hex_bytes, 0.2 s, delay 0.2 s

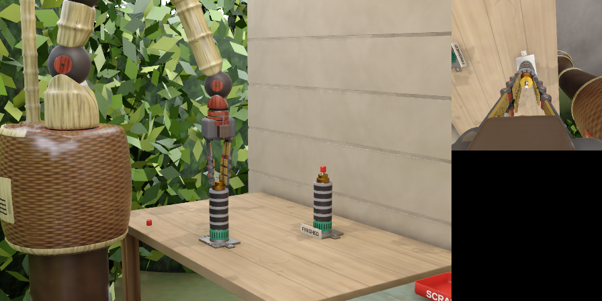R -26 381 1938, -1 100 0, -91 -1 -42, 28. Base. Camera 581, 0 15 99, 100 1 0

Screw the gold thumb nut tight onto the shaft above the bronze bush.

8058028008047FE8D0D64800800800
